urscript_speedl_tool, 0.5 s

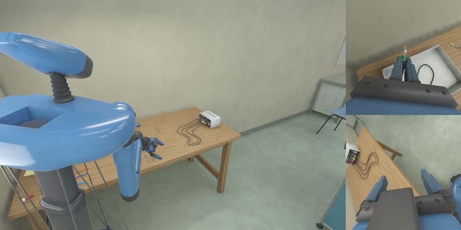R -82 785 1032, 63 72 30, -9 44 -89, 94. L -1081 824 1364, 3 69 72, 99 6 -10, 12. Base. Camera 1763, 0 44 90, 100 0 0

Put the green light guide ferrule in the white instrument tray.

speedl(in_tool([0.000, 0.000, 0.000, 0.00, 0.00, 0.00]), a=5) # right
rq_move(0) # right
speedl(in_tool([-0.113, 0.102, 0.125, -0.32, -0.02, 0.17]), a=5) # left
rq_move(254) # left
set_base([0.000, 0.000, 0.000])
